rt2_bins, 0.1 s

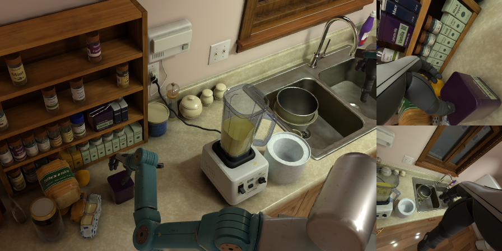R 347 12 769, 0 0 -100, 100 0 0, 96, tips 15 -12 123, 21 106 124, 4 106 125. L 358 679 112, -24 28 -93, -70 -71 -3, 60, tips 15 -10 125, 21 -85 125, 4 -85 125. Camera -484 308 1391, 67 10 -74, 22 -97 7

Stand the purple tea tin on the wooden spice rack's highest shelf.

0 128 128 128 128 128 128 0 128 128 128 128 128 128 128 128 128 127 128 129 119 118 128 13 128 132 128 128 123 128 128 124 128
